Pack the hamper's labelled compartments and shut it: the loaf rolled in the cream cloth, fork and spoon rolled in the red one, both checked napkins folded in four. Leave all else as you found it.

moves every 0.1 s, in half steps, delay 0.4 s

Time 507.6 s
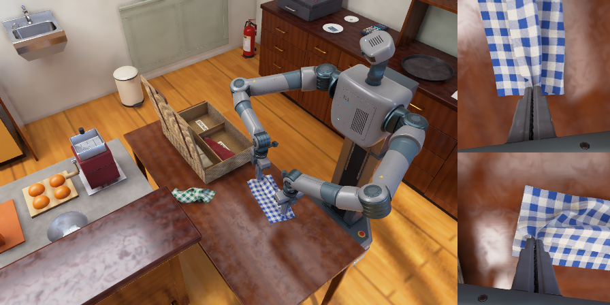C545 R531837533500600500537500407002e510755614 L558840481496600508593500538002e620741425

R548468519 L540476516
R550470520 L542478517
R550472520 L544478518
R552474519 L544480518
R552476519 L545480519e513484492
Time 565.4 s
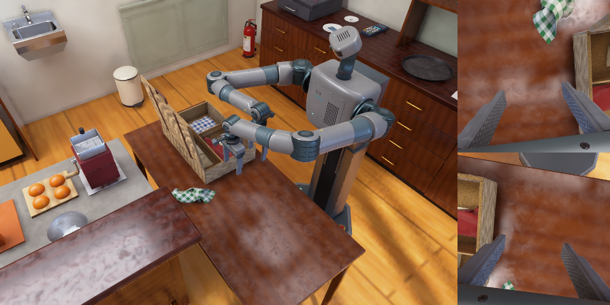C545 R527801540499600501557501418090e480741610 L497801519500600501444499583091e563715469

R505500493500500500500
hold
hold
hold
L506498499500500500497
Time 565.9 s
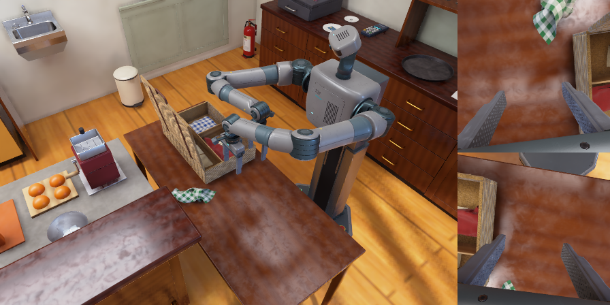C545 R527801541500600500557500418090e480741610 L496801520500600500444500583091e563715469

L513496485499506502500
R501498498 L526494467499512502496
R501498496 L540490445499522504500
R497498493 L551490430498528506495
R495498494 L557488420498532506500
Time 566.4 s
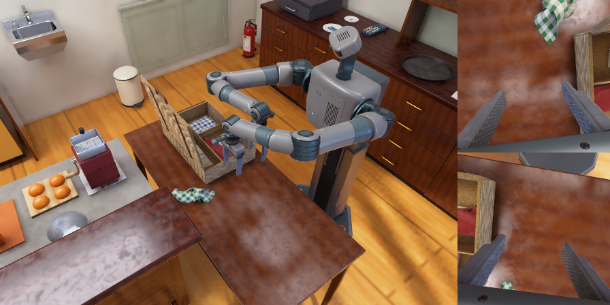C545 R527801541500600500557500418090e480741609 L497801519500600500444500583087e563715468

R490498493 L558490419497536505494
R487498491 L557492420497538505500
R484498489 L555492424497540508496
R482500488 L548494431498540511500
R481500485501500498500 L539496440500540514497
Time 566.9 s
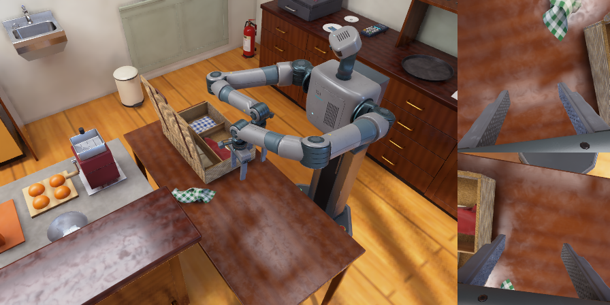C545 R526801540500600500557500418090e480741610 L504800508496600499457499590078e572713457

R476502481 L534500448500538517500
R472502478 L527502453502536518497
R465506476 L524504458504536519500e574518446
R460508473501500498500 L520504460505536521496
R456510469 L518506464504538522500
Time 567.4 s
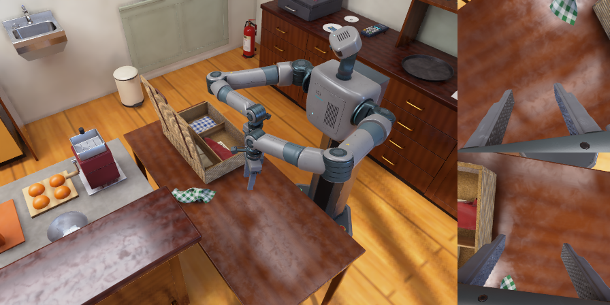C545 R522801537500600500557500418090e480741610 L515798492489599499485499599065e587713441

R452512467 L515508464504538522497
R449514465 L513510467502536521500
R447516464500500500500 L512510469504536522497
R447518464 L510512471504536522500
R449520465501500498500 L508512471504536522497
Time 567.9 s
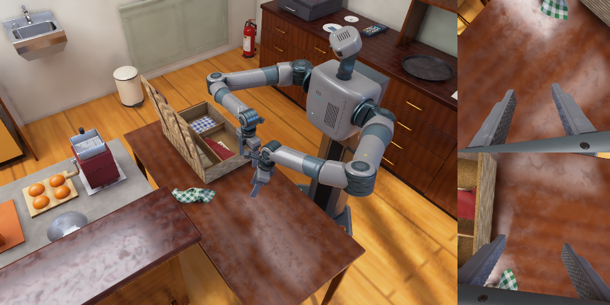C545 R515803532502600501557500418090e480742609 L519799483475597507513497599058e604717429

R449520465 L508512474507534522500
R449520468 L507512476509532523500
R449524468501500498500 L505514479513530526500
R451530466 L502514480518526527495
R449538465502500497500e510516461 L500518478521524529500
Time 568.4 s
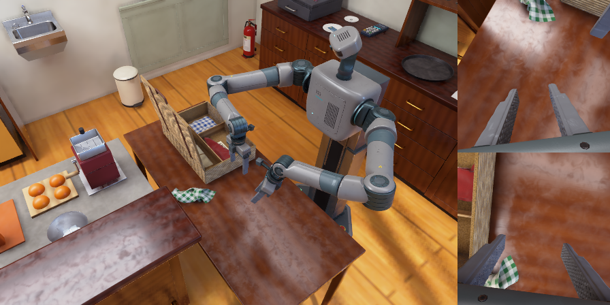C545 R503807524503600502557500418090e481744605 L521802476463591518540498592049e619725421

R449542465e511518459 L498520479523522530497
R448548466501500498500e512518457 L495522479523522530500
R449548468501500498500 L495522482521522529500
R456542472501500498500 L495520487517518524500
R466532479 L497514491514514519500
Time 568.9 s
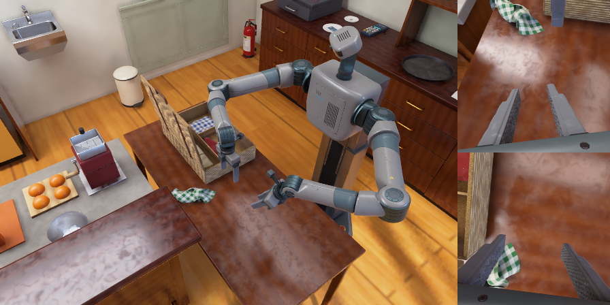C545 R492813516505600503557500418090e482747599 L522806471453581536559498581044e632737417

R481518489 L498506496508508513500
R492508497
hold
hold
hold
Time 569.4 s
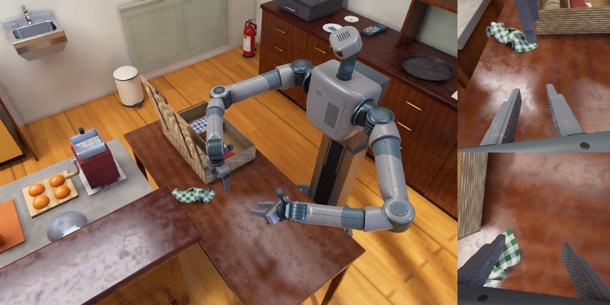C545 R482822509507600505557500418090e485751591 L521810466446564554570499571041e641752417

L501500503
hold
hold
R499498504 L499498504
hold
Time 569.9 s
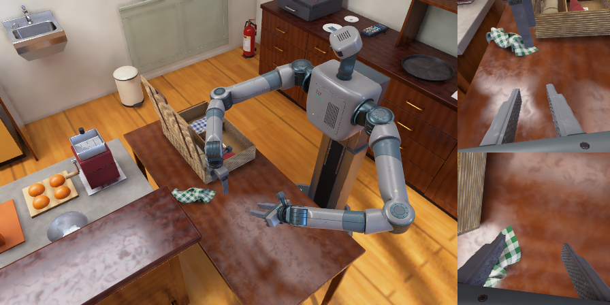C545 R481824508507600505557500418090e485752590 L521811466445562556571500570041e641754417

L499500504
hold
hold
R501498503500508500497
R499500504499518502500
R498502506499528504495
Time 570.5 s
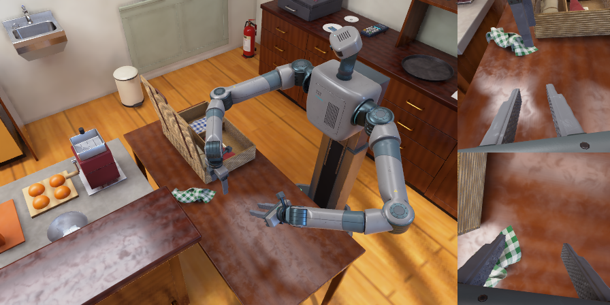C545 R481824508507600505557500418090e485752590 L520811466445562556571500570041e641754417

R497504508499536504500
R495506507499540504496
R494508508499542504493
R494510508500542507495
R493510510500542507493
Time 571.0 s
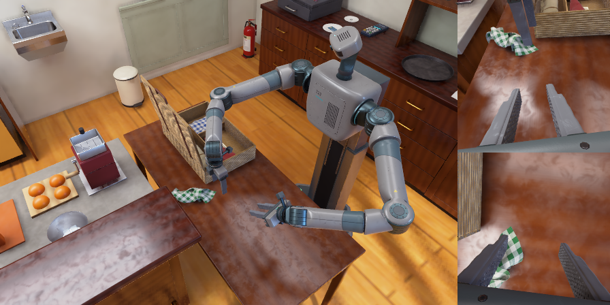C545 R480824509506600504550501413082e485752591 L520811466445562556571500570041e641754417

R493510510500542507500e499504504
R492512512498542506495e498504506
R492512512498542506500
R492514512498542506496
R493514510499542504500
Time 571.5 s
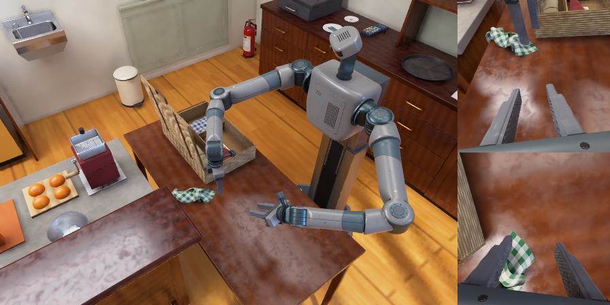C545 R479826510503600503521502402068e484754593 L520811466445562556571500570041e641754417

R492514512499542504495
R490514510500542507500
R491516513500542507495
R491518513500542507500
R491518513499544504496
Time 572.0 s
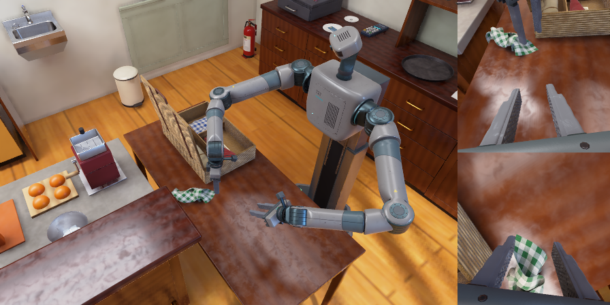C545 R477829512500600502490502401059e484755596 L520811466445562556571500570041e641754417

R488516514499544504500
R487516515502542504496e502506497
R486518517502542504500
R486520517502542504496
R485520519502542504500
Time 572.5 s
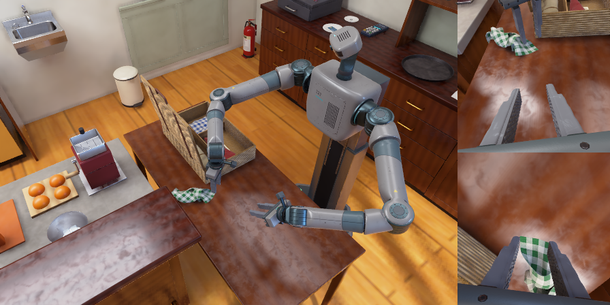C545 R475833514496600503459501409045e484758597 L520811466445562556571500570041e641754417

R485522519502542504496
R488526518502542504500
R490530515502542504497
R492536512502538501500
R494542508502532501500
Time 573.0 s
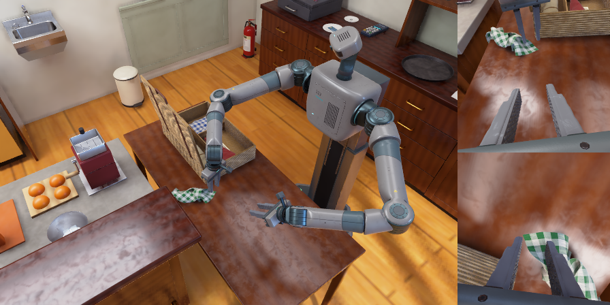C545 R472837517495600506432501426037e485760598 L520811466445562556571500570041e641754417

R498542506502522501500
R501534503
R503520502
hold
R501500503
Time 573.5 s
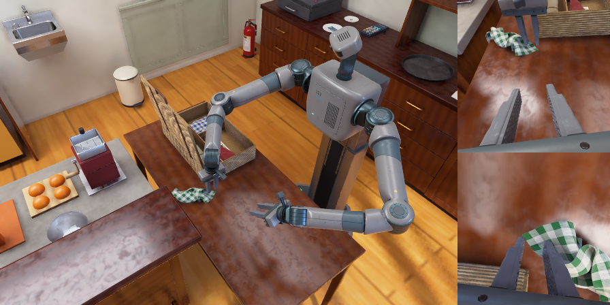C545 R469845519495599509414501449030e486765597 L520811466445562556571500570041e641754417

hold
hold
hold
hold
R501500503
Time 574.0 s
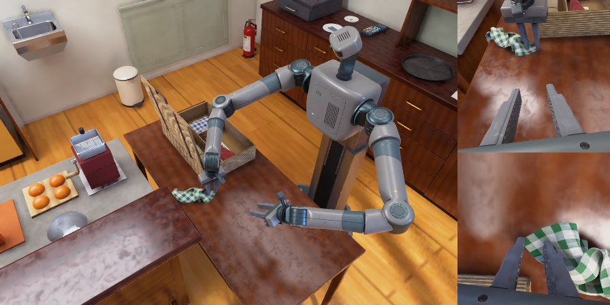C545 R469849520495599510411500454030e487768596 L520811466445562556571500570041e641754417

R501502503
R501504503
R501506503
R501506503
R501506503
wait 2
R501506503500500500495
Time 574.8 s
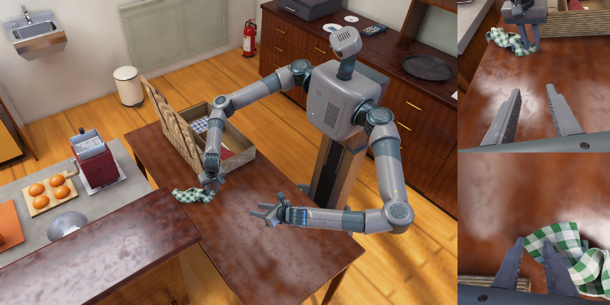C545 R469850520495599510411500454030e487768596 L520811466445562556571500570041e641754417

hold
R502504504
hold
hold
hold
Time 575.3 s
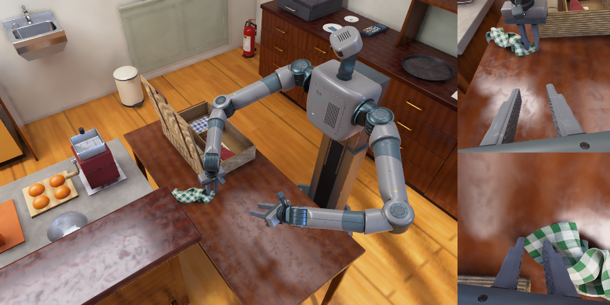C545 R469850520495599509411500453025e487768596 L520811466445562556571500570041e641754417

hold
hold
hold
R502506504
hold
hold
R502504504
hold
hold
hold
R502506504
hold
R502504504
hold
hold
R502506504
hold
R502504504
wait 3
R502506504
hold
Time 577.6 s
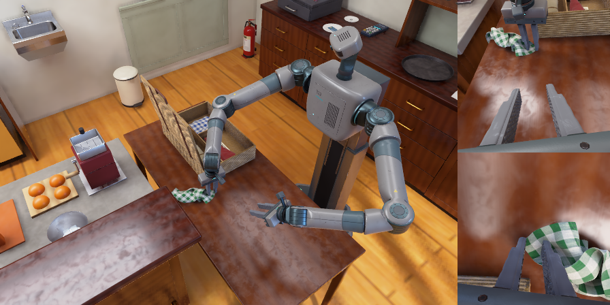C545 R469850520495599509411500454025e487768596 L520811466445562556571500570041e641754417

R502504504
hold
hold
R502506504
hold
R502504504
hold
hold
R502506504
hold
R502504504
hold
hold
R502506504
hold
hold
R502504504
hold
hold
R502506504
hold
R502504504500500500495
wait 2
R502506504
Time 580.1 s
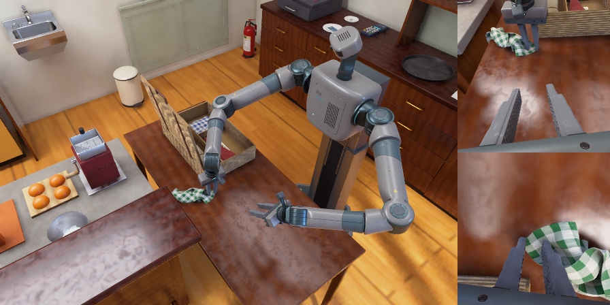C545 R469850520495599509411500454025e487769596 L520811466445562556571500570041e641754417

hold
hold
R502504504
hold
hold
R502506504
hold
hold
R502504504
hold
hold
R502506504
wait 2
R502504504
hold
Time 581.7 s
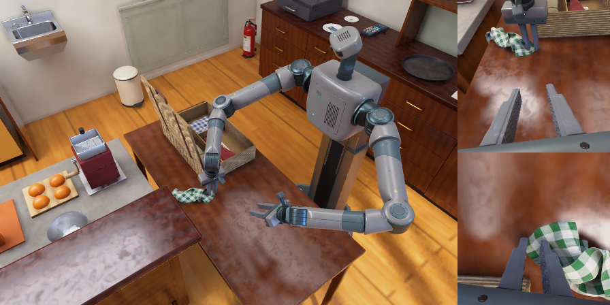C545 R469850520495599509411500454021e487769596 L520811466445562556571500570041e641754417

hold
R502506504
hold
hold
R502504504
hold
hold
R502506504
hold
hold
R502504504
hold
hold
R502506504
hold
hold
R502504504
hold
hold
R502506504
hold
hold
R502504504
hold
R502506504
hold
hold
R502504504
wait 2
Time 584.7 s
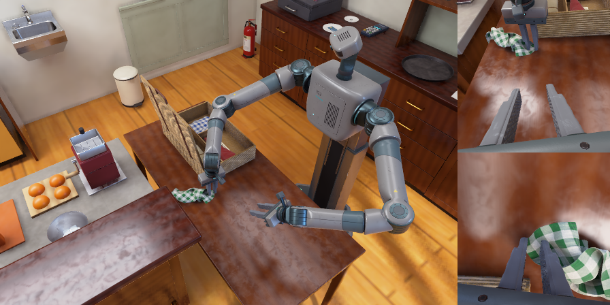C545 R469850520495599509411500454021e487769596 L520811466445562556571500570041e641754417

R502506504500500500495
hold
hold
R502504504
hold
R502506504
hold
hold
R502504504
hold
R502506504
hold
hold
R502504504
hold
R502506504
hold
hold
R502504504
hold
R502506504
hold
hold
hold
R502504504
hold
R502506504
hold
hold
hold
R502504504
hold
R502506504
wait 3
R502504504
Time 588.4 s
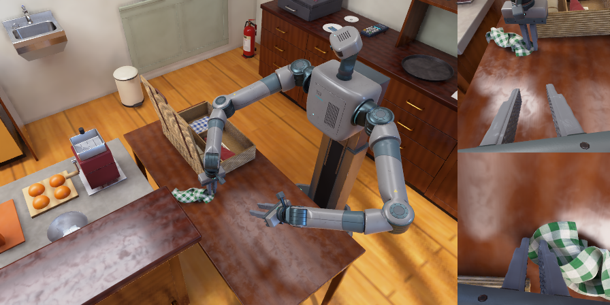C545 R469850520495599509411500454016e487769596 L520811466445562556571500570041e641754417

hold
R502506504
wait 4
R502504504
hold
R502506504
hold
hold
hold
R502504504
R502506504500500500495
hold
hold
R502504504501500498497
hold
R502506504500500500505
hold
hold
R502506504501500498497
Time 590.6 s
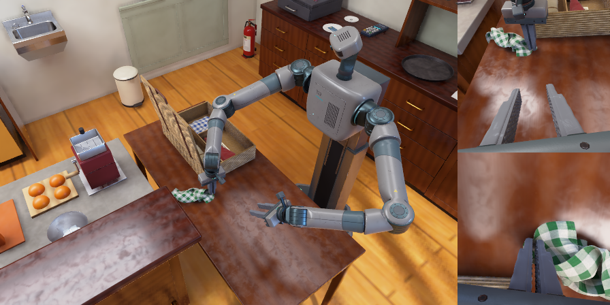C545 R469850520495599509411500454006e487769597 L520811466445562556571500570041e641754417

hold
R502504504
hold
R502506504
hold
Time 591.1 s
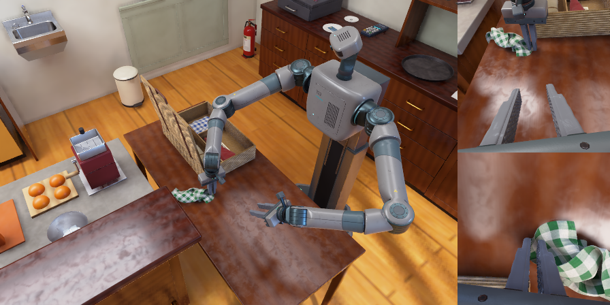C545 R469850519495599509411500454011e487769597 L520811466445562556571500570041e641754417

R502506504500500500495
R502504504
hold
R502506504
hold
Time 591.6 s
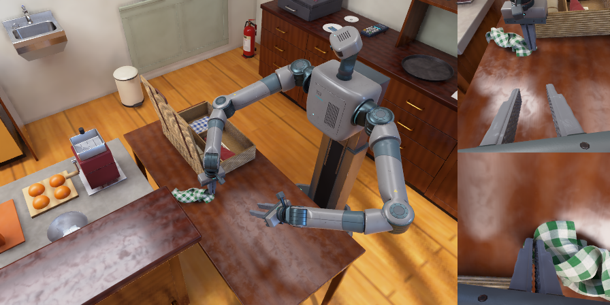C545 R469850519495599509411500454000e487769596 L520811466445562556571500570041e641754417

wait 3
R509504501
R517502497
R527502492500500500500
R536502491498502499500
R540502491
R542502492497504498500
R542502492
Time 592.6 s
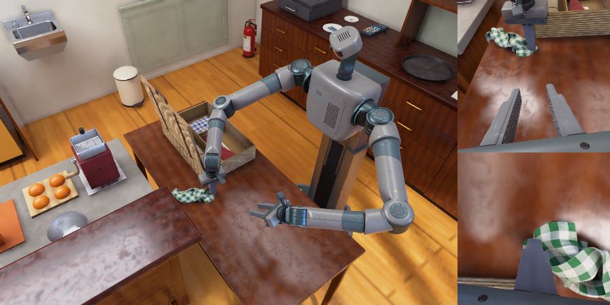C545 R470850519495599509411500454000e488769596 L520811466445562556571500570041e641754417

R542502492497504498500
R543502491
R543502491497504498500
R543502493497504498500
R542502495497504498500
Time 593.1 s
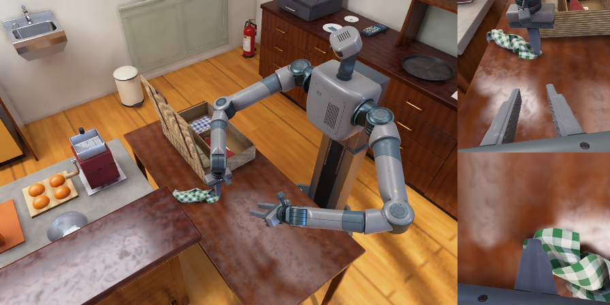C545 R478850516496600507410500455000e488771596 L520811466445562556571500570041e641754417

R542502495497504498500
R542502495497504498500e505506493
R544502496498504499500
R543502498498504499500
R536502498498504499500
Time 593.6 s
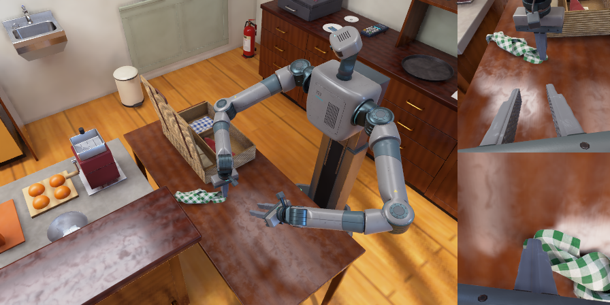C545 R486850514497600505409500458000e489773596 L520811466445562556571500570041e641754417

R527502499
R517502500498502499500
hold
hold
hold
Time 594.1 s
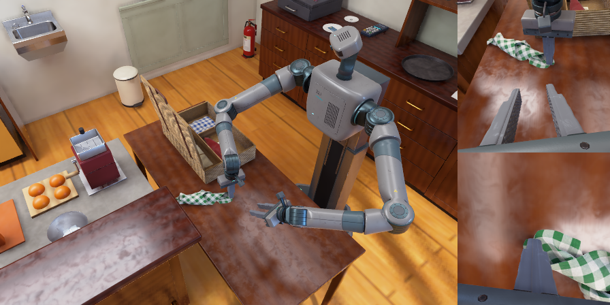C545 R494850513498600504408499461000e490774595 L520811466445562556571500570041e641754417

R503492502
R503478502501500498511
R503460502497496498500
R501446503495490497523
R501440503489482495500
R501440503487476494511
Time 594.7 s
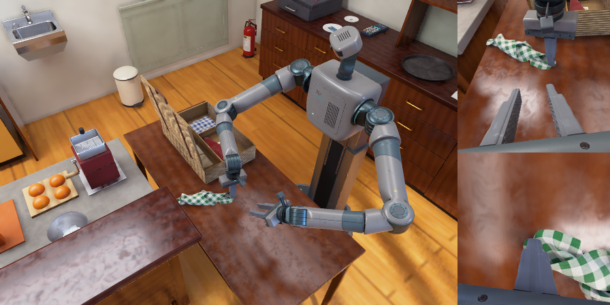C545 R496850513498600503408500461000e490775595 L520811466445562556571500570041e641754417

R502450504487476494500e485474526
R499460504492482494500
R501476503495488497500
hold
R503496502498498499500
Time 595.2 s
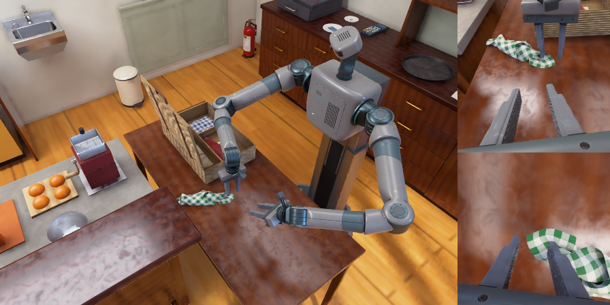C545 R496840513501600498412500453046e487771599 L520811466445562556571500570041e641754417

hold
R501498503
hold
R500500500500498500497
R499504497502492501500
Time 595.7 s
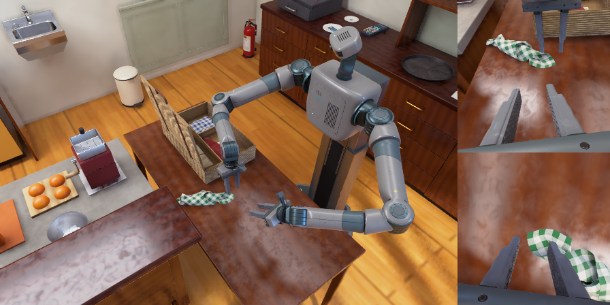C545 R496835513503600494416500445046e486768601 L520811466445562556571500570041e641754417

R497510493503482502496
R497516491503474502500
R498520489505468503496
R498524489504466505500
R497528491504466505496
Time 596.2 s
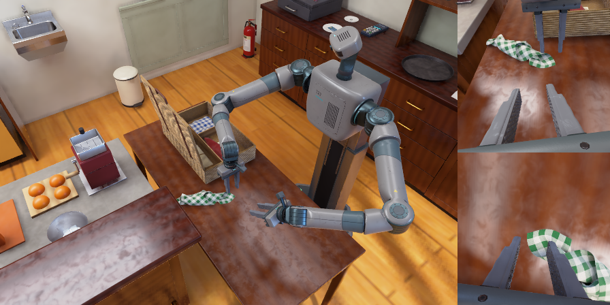C545 R496835512504600494417500444043e486768601 L520811466445562556571500570041e641754417

R496530495504466505500
R498536499503470502500
R499538502502480501500
R501538503
R502532501
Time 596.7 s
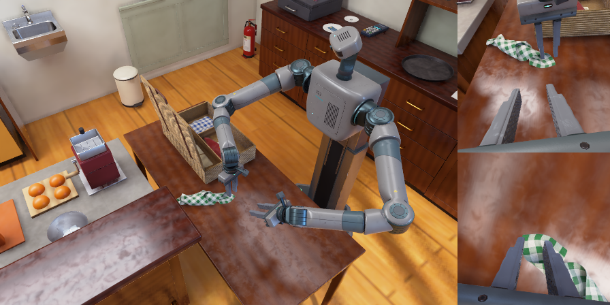C545 R495840510502600498431500427031e487768596 L520811466445562556571500570041e641754417

R502522501
hold
hold
hold
hold
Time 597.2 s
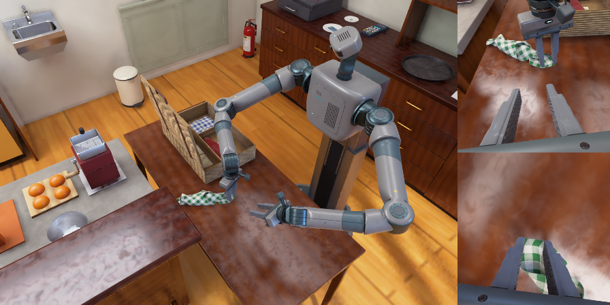C545 R495848509501600500442501419031e489772594 L520811466445562556571500570041e641754417

hold
R501502503
R501504503
R501506503
R501506503
R501506503
hold
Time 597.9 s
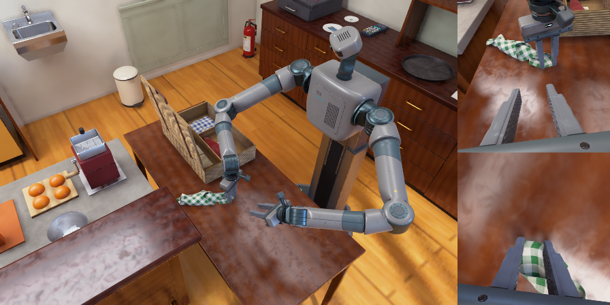C545 R495850509501600500442500419031e489773594 L520811466445562556571500570041e641754417

hold
R501504503500500500495
hold
hold
hold
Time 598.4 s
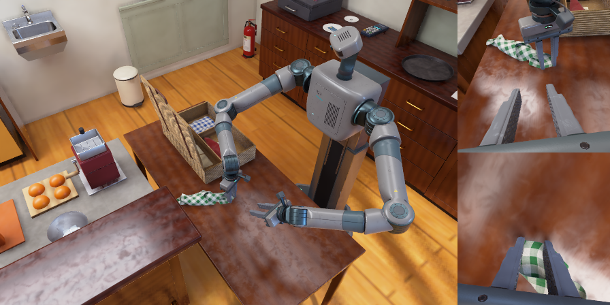C545 R495851509500600500442500419030e490773594 L521811466445562556571500570041e641754417

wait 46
R502504504500500500495
hold
hold
R502504504500500500497
hold
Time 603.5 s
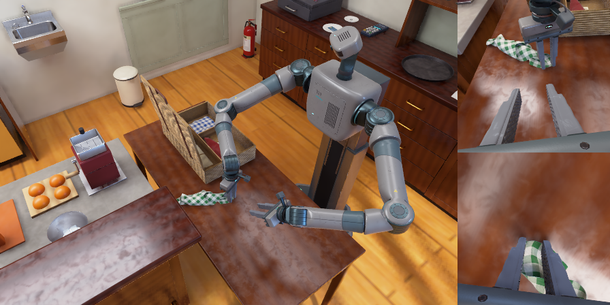C545 R495851509500600500442500419026e490773594 L520811466445562556571500570041e641754417

hold
R501504503501500498497
hold
hold
hold
